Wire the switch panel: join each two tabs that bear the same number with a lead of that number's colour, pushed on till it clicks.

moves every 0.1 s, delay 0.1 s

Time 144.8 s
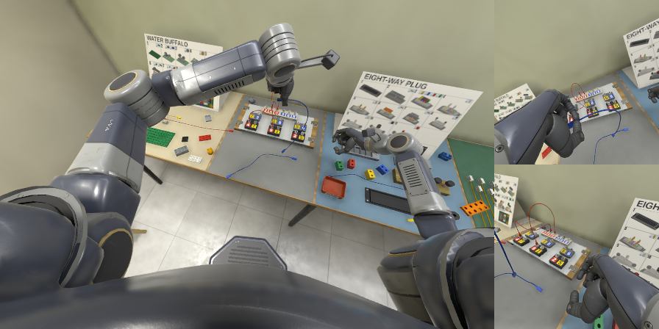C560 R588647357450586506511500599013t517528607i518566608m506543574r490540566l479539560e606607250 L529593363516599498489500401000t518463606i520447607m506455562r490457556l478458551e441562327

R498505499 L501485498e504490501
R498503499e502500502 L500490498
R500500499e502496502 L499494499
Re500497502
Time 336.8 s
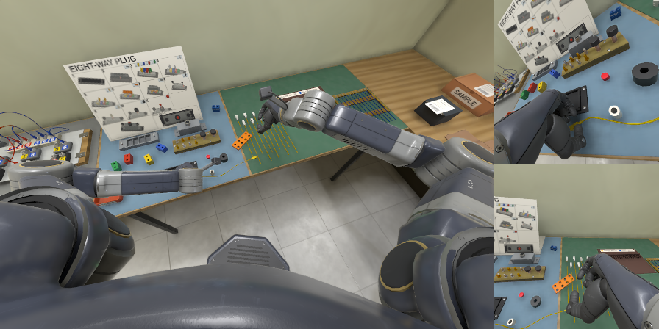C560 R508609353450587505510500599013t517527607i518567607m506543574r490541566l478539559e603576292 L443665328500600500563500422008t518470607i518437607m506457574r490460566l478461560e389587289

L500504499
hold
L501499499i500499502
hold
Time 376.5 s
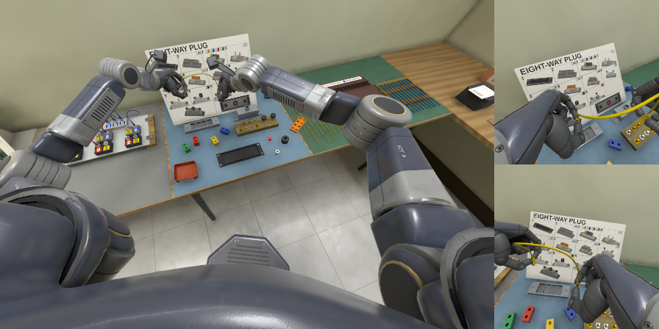C560 R473609388450586503492492599001t518534606i519555609m507545562r490543556l478542551e566568314 L442609392550586512516504401000t518466606i520445608m507455563r490457556l478458551e387581290

hold
L501499499
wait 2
B500502501
B501509503
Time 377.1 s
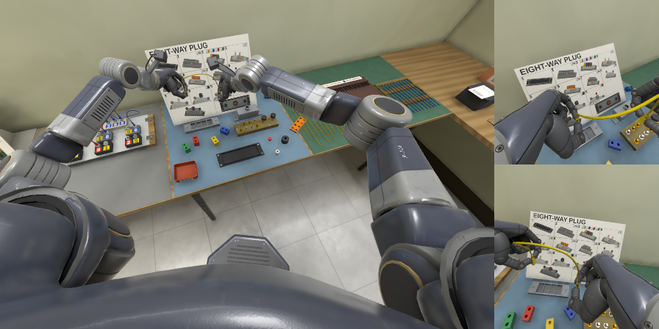C560 R473609388450586503492492599001t518534606i519555609m507545562r490543556l478542551e566569314 L442609392549586512516504401000t518466606i520445608m507455563r490457556l478458551e387581290

B501519507
B501529511
R496500499 B502537514
B502545517
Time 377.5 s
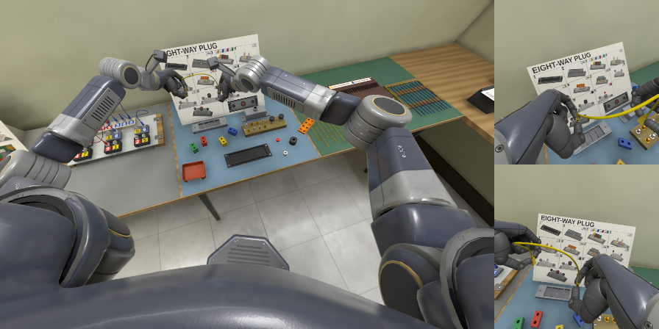C560 R472609388450586503492492599001t518534606i519555609m507545562r490543556l478542551e565569314 L441609392549586512516504401000t518466606i520445608m507455563r490457556l478458551e386581290

B502551519
B502556521
B503559522
B503560522
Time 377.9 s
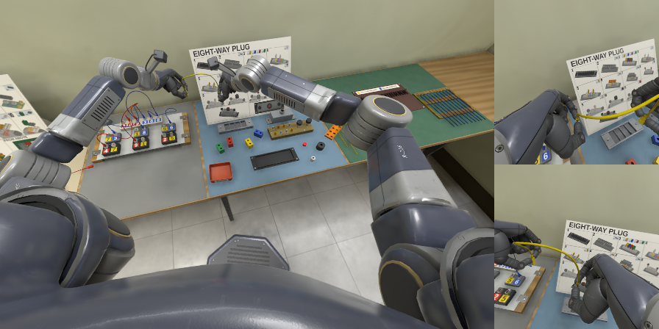C560 R473609388450586503492492599001t518534606i519555609m507545562r490543556l478542551e570569313 L442609392549586512516504401000t518466606i520445608m507455563r490457556l478458551e391581290

B502560522
B502558522
B502555521
B502550519
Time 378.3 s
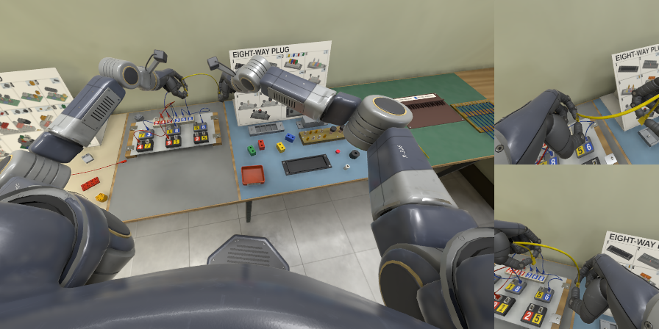C560 R473609388450587503492492599001t518534606i519555609m507545562r490543556l478542551e570569313 L442609392550586512516504401000t518466606i520445608m507455563r490457556l478458551e391581290

B502543516
B502535513
B502527510
B501518507
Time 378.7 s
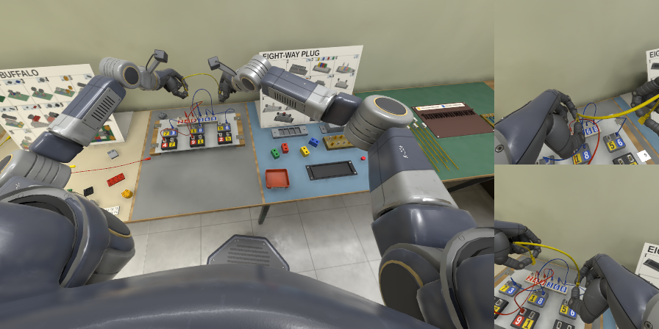C560 R474609388450587503493492599001t518534606i519555609m507545562r490543556l478542551e568569314 L443609392550586511516504401000t518466606i520445608m507455563r490457556l478458551e388581290

B500508503
hold
hold
hold
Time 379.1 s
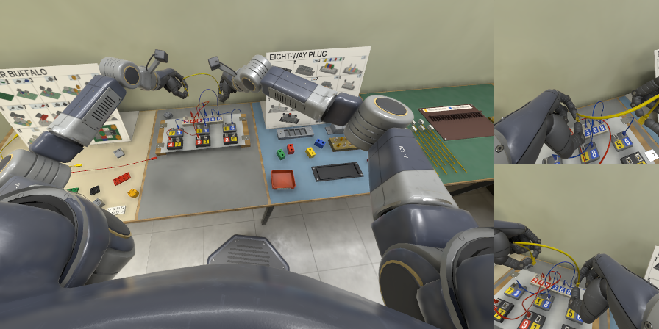C560 R474609388450586504493492599001t518534606i519555609m507545562r490543556l478542551e567569314 L442609392550586512516504401000t518466606i520445608m507455563r490457556l478458551e388581290

hold
hold
hold
hold
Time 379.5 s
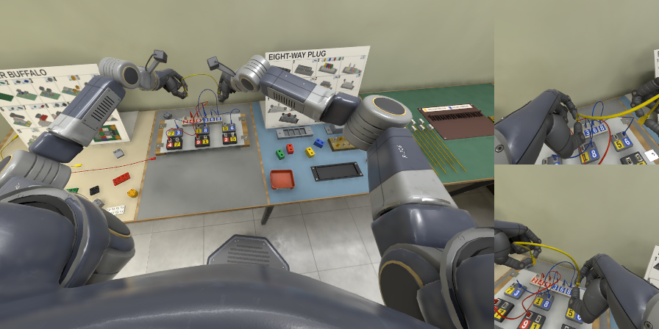C560 R473609388450587503492492599001t518534606i519555609m507545562r490543556l478542551e566569314 L442609392550586512516504401000t518466606i520445608m507455563r490457556l478458551e388581290

Rt500504499i501494496
hold
hold
L500505499
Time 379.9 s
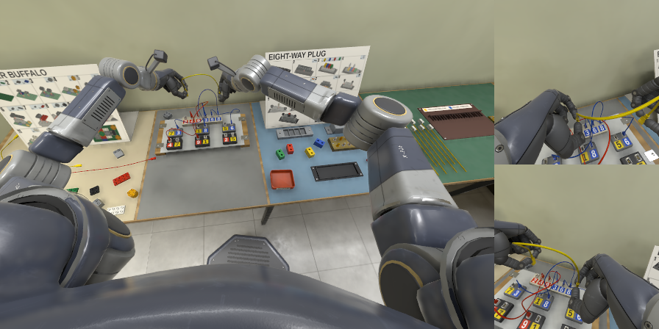C560 R473609388450586503492492599001t517534607i519555608m507545562r490543556l478542551e566569314 L442609392549586512516504401000t518466606i520445608m507455563r490457556l478458551e387581290

Rt501506497i502492495 L500512498t501492497
R500501498500499500500t501507496 L501520498i500508495
R500503498t501508496i502491494 L502527498
R501506498 L502533498e506516496
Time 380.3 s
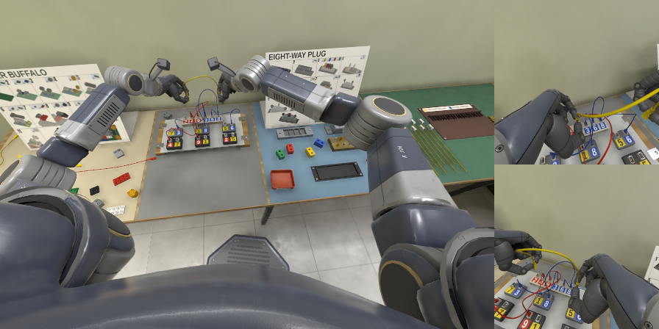C560 R473610388450586503492492599001t518534606i520554608m507545562r490543556l478542551e566569314 L442618392550586512516504401001t518466607i519445608m507455563r490457556l478458551e389586288

R501508498 L501536498e506516496
R501510498 L500535498e507516497
R501511498 L501534499e508516497
R501512499 L501534499e509514498
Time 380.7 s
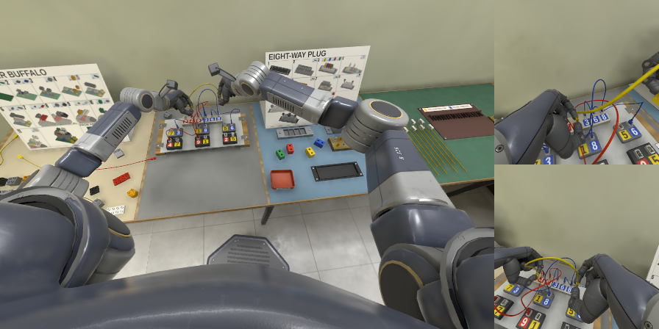C560 R473614387450587503492492599001t518534606i520554608m507545562r490543556l478542551e566571314 L442631392550586512516504401001t518466607i519445608m507455563r490457556l478458551e391591287

R501512499 L501533499e509514499
R501511499 L501529499e509512499
R501509498 L501525498e508510500
R501506498 L501517498e506507501
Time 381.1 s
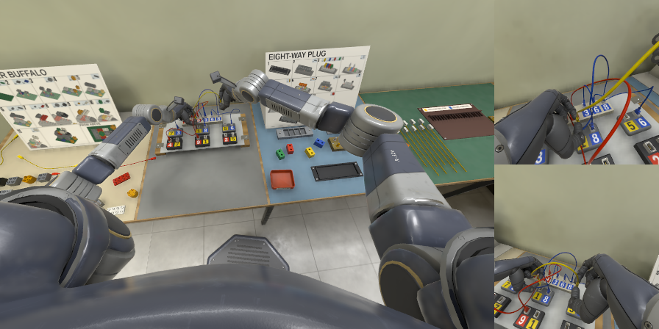C560 R473620387450587503492492599001t518534606i520554608m507545562r490543556l478542551e565574313 L442647392550586511516504401001t519466607i519445608m507455563r490457556l478458551e395598285

R501504499 L501511499t500491496e504504501
R501501499
hold
L501499499
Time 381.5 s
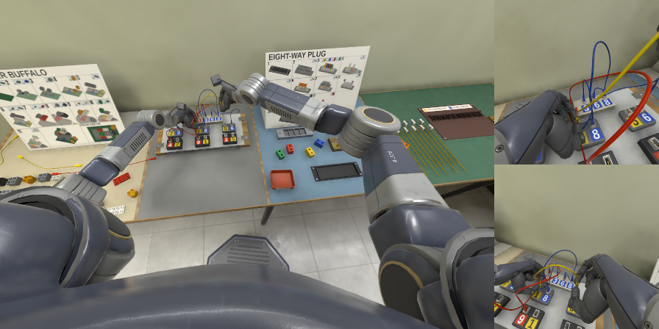C560 R473621387450587503492492599001t518534606i520554608m507545562r490543556l478542551e565574313 L442650392550586512516504401001t518466607i519445608m507455563r490457556l478458551e396599285

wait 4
R501498499
hold
hold
hold
